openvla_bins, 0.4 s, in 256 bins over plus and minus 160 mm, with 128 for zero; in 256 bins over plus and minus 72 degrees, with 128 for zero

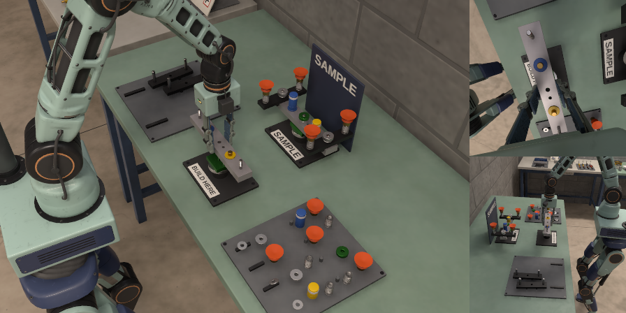R -40 -40 1371, 1 70 72, 86 -36 35, 40. Base. Camera 1935, 0 -70 -72

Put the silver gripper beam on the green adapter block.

127 132 133 128 128 128 50 128 128 128
